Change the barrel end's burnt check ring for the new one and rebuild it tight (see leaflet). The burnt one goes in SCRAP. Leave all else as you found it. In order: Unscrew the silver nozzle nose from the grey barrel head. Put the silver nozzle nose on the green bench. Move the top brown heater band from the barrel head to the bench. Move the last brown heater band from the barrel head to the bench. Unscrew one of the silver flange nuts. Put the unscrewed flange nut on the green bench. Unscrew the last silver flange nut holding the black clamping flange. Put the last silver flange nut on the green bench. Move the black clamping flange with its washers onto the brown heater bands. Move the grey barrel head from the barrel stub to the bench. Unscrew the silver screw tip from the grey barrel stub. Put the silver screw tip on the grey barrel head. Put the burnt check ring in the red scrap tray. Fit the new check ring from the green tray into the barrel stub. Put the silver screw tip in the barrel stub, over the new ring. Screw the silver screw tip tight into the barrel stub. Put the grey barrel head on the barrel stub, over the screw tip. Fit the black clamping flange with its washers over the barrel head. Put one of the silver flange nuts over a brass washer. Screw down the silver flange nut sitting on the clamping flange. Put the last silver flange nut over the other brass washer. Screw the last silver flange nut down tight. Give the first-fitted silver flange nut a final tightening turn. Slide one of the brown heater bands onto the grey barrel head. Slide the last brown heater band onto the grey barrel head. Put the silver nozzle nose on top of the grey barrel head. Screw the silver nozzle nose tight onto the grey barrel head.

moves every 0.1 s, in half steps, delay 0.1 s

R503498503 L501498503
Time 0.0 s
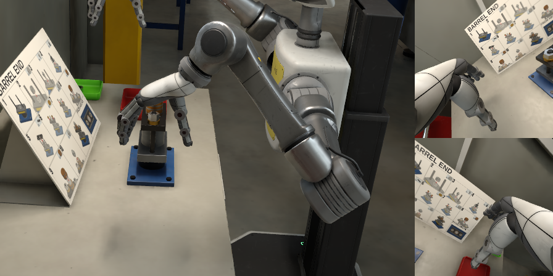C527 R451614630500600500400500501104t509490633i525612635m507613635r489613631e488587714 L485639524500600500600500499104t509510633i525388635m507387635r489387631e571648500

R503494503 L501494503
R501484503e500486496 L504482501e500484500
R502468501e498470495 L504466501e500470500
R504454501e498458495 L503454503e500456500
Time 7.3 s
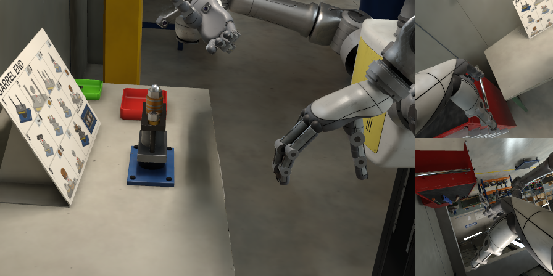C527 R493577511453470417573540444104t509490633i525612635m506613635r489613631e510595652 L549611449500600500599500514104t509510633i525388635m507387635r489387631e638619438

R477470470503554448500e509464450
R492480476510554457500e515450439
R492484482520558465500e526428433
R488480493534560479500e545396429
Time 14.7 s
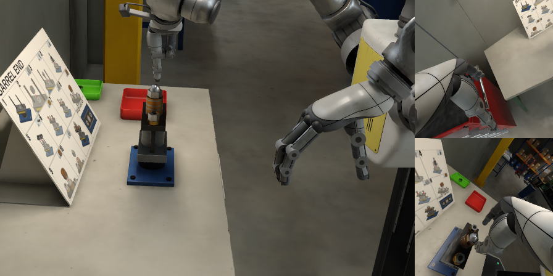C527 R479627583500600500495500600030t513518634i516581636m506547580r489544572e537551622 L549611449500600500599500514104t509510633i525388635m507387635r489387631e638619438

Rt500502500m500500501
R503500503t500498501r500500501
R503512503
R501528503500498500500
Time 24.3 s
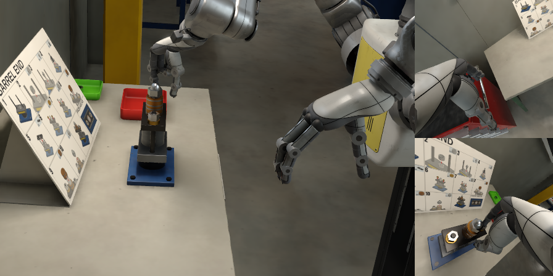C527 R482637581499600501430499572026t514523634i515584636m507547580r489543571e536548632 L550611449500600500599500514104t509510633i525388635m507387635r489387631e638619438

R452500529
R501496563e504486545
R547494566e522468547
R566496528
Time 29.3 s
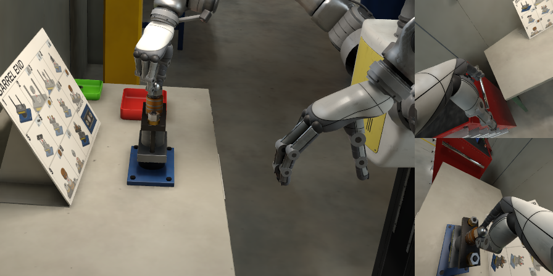C527 R479638583499600500470500405014t515528633i516569636m507549568r489547560e527569683 L549611449500600500599500514104t509510633i525388635m507387635r489387631e638619438

R505494504t500516495
Rt500517495
Rt500517495i504477491
Rt500517495
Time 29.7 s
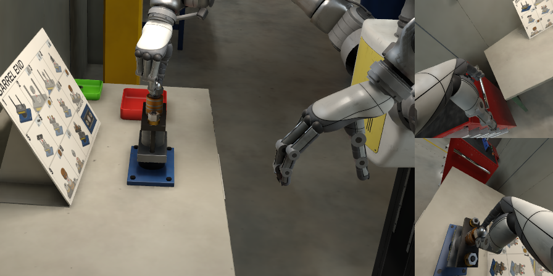C527 R479637583499600500472500404014t515528633i517568636m507549568r489547560e527569683 L549611449500600500599500514104t509510633i525388635m507387635r489387631e638619438

Rt500517496
Rt500517496
Rt500517496
Rt500518495i503478492
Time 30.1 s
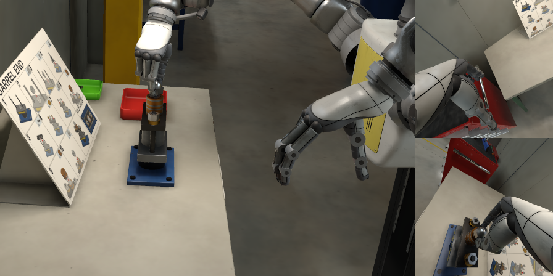C527 R479637583499600500472500404015t515527634i517567635m507549568r489547560e527569683 L549611449500600500599500514104t509510633i525388635m507387635r489387631e638619438

R502496505t500519495
R502490505t501519495
R504482501t501519495
R510480485500508500500t501519495i504479492
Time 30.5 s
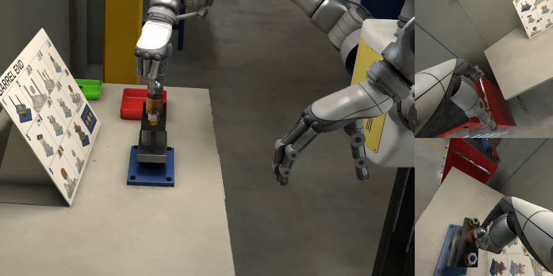C527 R479636583499600500472500404015t515526634i517567635m507549567r489547560e527569683 L549611449500600500599500514104t509510633i525388635m507387635r489387631e638619438

R517486462500516500500t501519495
R526508433500526500500t501519495
R533530414500534500500t501519495
R534554412500538500500t501519495
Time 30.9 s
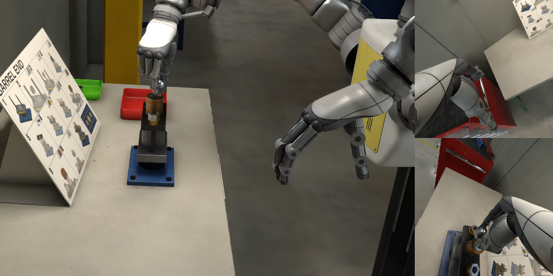C527 R483636572500600500459500409015t515526634i518567635m507549567r489547560e527561671 L549611449500600500599500514104t509510633i525388635m507387635r489387631e638619438

R533570421499538502500t501519495
R531586432497538501500t501519495
R526594444497538501500t501519495
R519602456497538501500t501519495
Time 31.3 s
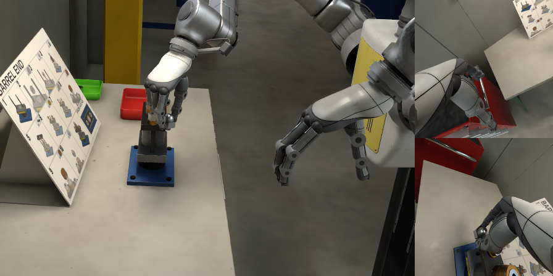C527 R489652556500600501435501424015t515526634i518567635m507549567r489547560e521567654 L549611449500600500599500514104t509510633i525388635m507387635r489387631e638619438

R515606467497538501500t501519495e457590440
R511604478497536501500t501519495e465586446
R509594488499532502500t501519495e473578453
R506572496499524502500t501519495e481562465
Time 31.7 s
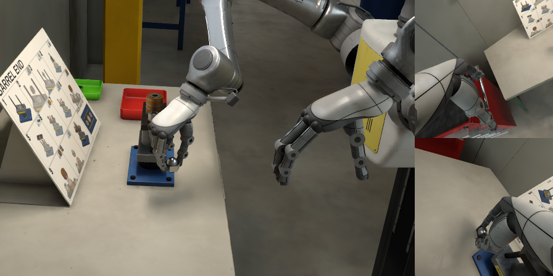C527 R491674549500600500417501444015t515527634i518567635m507549567r489547560e513584643 L549611449500600500599500514104t509510633i525388635m507387635r489387631e638619438

R503546499499516502500t501519495
R501522503499508502500t501519495
Rt501519495
Rt501519495
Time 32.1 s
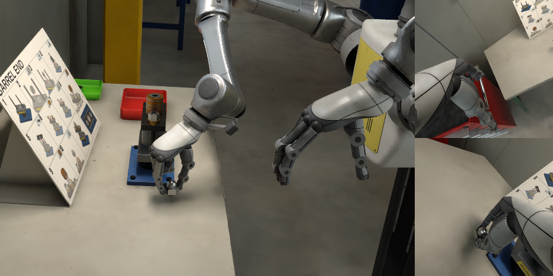C527 R492683549500600500412500452015t515526634i518567635m507549567r489547560e512590640 L549611449500600500599500514104t509510633i525388635m507387635r489387631e638619438

Rt501519495
R502498501t501519495
R502504501t501519495
R501508503t501519495
R501508503t501519495
